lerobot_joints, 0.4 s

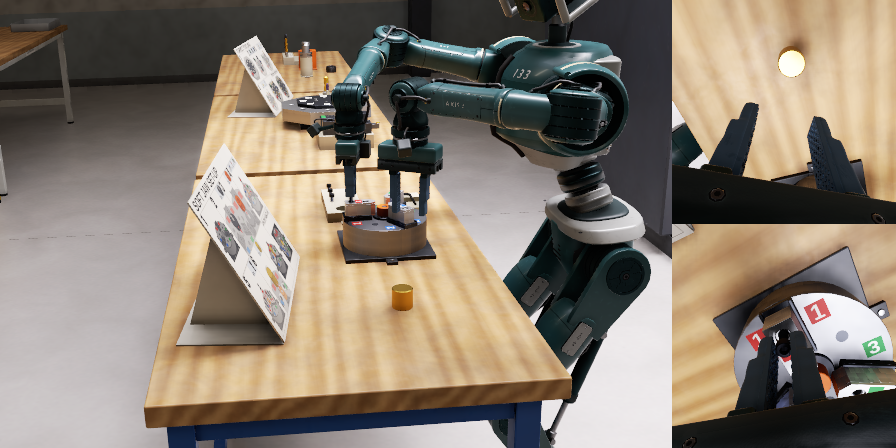R joints 104 14 -110 86 -74 75 83, 475 -22 137, 0 0 -100, -26 -97 0, 12. L joints 115 67 -109 115 100 -91 106, 401 308 197, 1 1 -100, 87 -50 0, 42. Torso joints 371. Base. Camera 671 1836 692, -8 -94 -32, -100 9 -2
{"right_j1.pos": 104.4, "right_j2.pos": 13.7, "right_j3.pos": -109.7, "right_j4.pos": 86.0, "right_j5.pos": -74.3, "right_j6.pos": 75.5, "right_j7.pos": 82.8, "right_grip.pos": 11, "left_j1.pos": 115.2, "left_j2.pos": 67.4, "left_j3.pos": -108.5, "left_j4.pos": 114.8, "left_j5.pos": 100.0, "left_j6.pos": -90.5, "left_j7.pos": 105.9, "left_grip.pos": 38, "t1.pos": 371.2, "forward.pos": 0.0, "left.pos": 0.0, "turn_left.pos": 0.0}

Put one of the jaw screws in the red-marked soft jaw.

{"right_j1.pos": 103.5, "right_j2.pos": 13.7, "right_j3.pos": -110.3, "right_j4.pos": 86.3, "right_j5.pos": -75.2, "right_j6.pos": 74.5, "right_j7.pos": 83.1, "right_grip.pos": 0, "left_j1.pos": 115.2, "left_j2.pos": 67.4, "left_j3.pos": -108.5, "left_j4.pos": 114.8, "left_j5.pos": 100.0, "left_j6.pos": -90.5, "left_j7.pos": 105.9, "left_grip.pos": 38, "t1.pos": 371.3, "forward.pos": -0.1, "left.pos": 0.1, "turn_left.pos": 0.0}
